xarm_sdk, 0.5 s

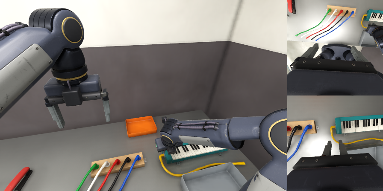R 452 -226 1055, 33 -14 -93, -1 -99 14, 24. L 370 75 1376, 0 0 -100, 0 -100 0, 110. Base. Camera 60 -20 1628, 83 -19 -53, -22 -98 0
right.set_servo_cartesian([452.1, -226.0, 1054.6, 171.5, -19.1, 2.0])
right.set_gripper_position(182)
left.set_servo_cartesian([369.9, 74.6, 1376.5, -180.0, 0.1, 0.0])
left.set_gripper_position(850)
base.move(0.0, 0.0, 0.0)

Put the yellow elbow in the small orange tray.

right.set_servo_cartesian([485.5, -223.8, 963.8, 169.2, -23.4, 3.4])
left.set_servo_cartesian([369.9, 74.9, 1376.5, -180.0, 0.0, 0.0])
base.move(0.2, 0.0, 0.0)
